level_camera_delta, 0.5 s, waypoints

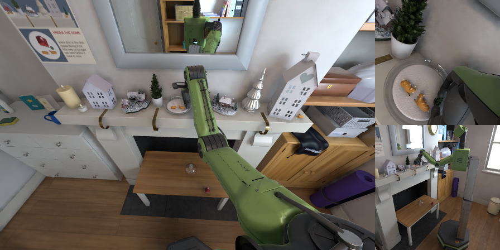R -6 429 578, 3 99 -11, -24 11 96, 11, tips 18 28 107, 18 64 108, 7 44 68, -10 41 60. Base. Head -14 45. Camera 1198, 0 70 71, 100 0 0

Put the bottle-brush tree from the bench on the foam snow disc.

R499475502501500500501t500500500i499502500m500500506r500499505 B500500501 E500499
